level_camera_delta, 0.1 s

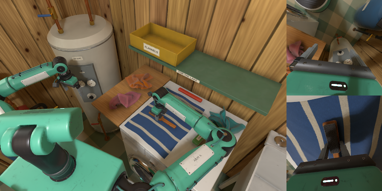R 77 884 597, 0 100 -1, 65 0 76, 37. L -462 746 705, 0 100 0, -91 0 41, 110. Base. Camera 899, -2 75 66, 100 3 0

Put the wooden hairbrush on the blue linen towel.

R500504500500500500497 L500500500 B500500500
